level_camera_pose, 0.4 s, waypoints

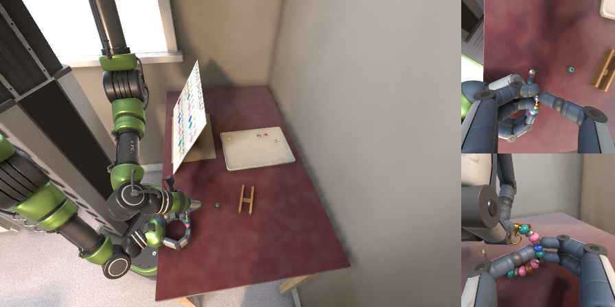R -110 694 258, 99 2 14, 14 5 -99, 6, tips 0 -12 129, 12 11 130, -12 11 130. L -125 655 298, 15 96 25, 97 -20 16, 1, tips 0 10 129, 12 -7 130, -12 -10 131. Base. Camera 732, 2 77 64, 100 -2 0
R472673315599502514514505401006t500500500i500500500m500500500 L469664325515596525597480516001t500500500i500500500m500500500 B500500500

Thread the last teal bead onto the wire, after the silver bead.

R472673315599502514514505401000t500505497i500496499m500496498 L469663324514595528597481515000t500498499i500500501m500503499
